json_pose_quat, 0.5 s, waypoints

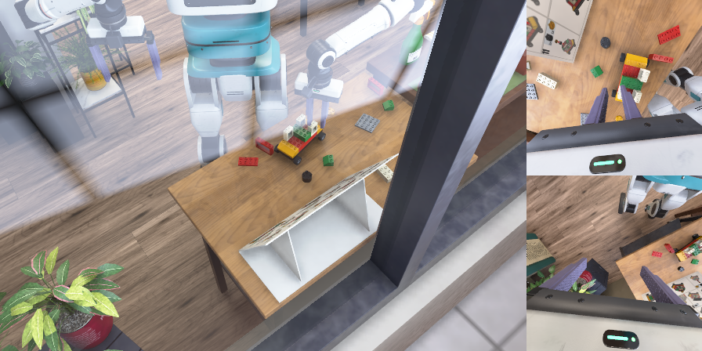R 376 -227 373, 0 0 -100, 0 100 0, 128. L 350 272 135, 0 0 -100, -34 -94 0, 30. Base. Camera 1340 163 1215, -59 -4 -81, 0 100 -5
{"right": {"position": [0.376, -0.227, 0.373], "rotation": [0.000, 0.000, 1.000, 0.000], "gripper": 0.128}, "left": {"position": [0.350, 0.272, 0.135], "rotation": [0.002, 0.985, -0.171, 0.001], "gripper": 0.030}, "base": [0.000, 0.000, 0.000]}

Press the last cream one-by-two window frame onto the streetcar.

{"right": {"position": [0.377, -0.227, 0.372]}, "left": {"position": [0.385, 0.367, 0.131], "rotation": [-0.001, 0.963, 0.269, 0.001]}}
